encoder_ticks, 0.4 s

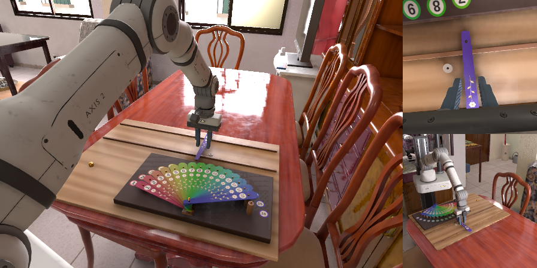R joints -9 59 71 0 50 -5, 724 103 33, 0 0 -100, -24 97 0, 28. Torso joints 482. Base. Camera 76 -258 513, 75 43 -51, 51 -86 3
1947,2722,2851,2046,2618,1991,28,482,0,0,2048

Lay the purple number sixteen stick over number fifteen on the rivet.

1947,2727,2850,2046,2615,1991,14,482,0,0,2048
